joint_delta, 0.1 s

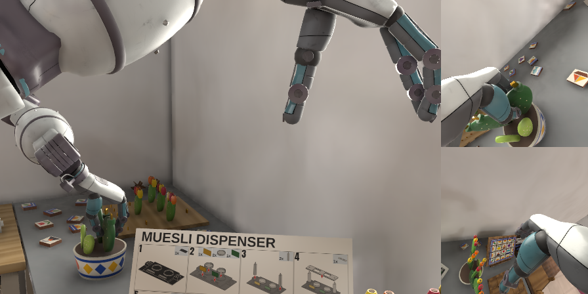R joints 71 69 -32 92 47 -91 42, 697 -651 560, 8 -6 -99, 80 -59 10, 119, tips 21 -14 152, 30 130 154, 6 130 155. L joints 67 49 -91 128 19 -91 86, 514 161 134, -1 19 -98, -99 -12 -1, 15, tips 21 -41 153, 34 -77 155, 9 -75 154. Torso joints 558. Camera 363 -1115 629, 34 92 -21, 94 -35 1

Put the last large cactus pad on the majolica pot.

R500500500500500500500500t500500500i500500500m500500500 L501500501502501499500502t500502500i500498500m500498500
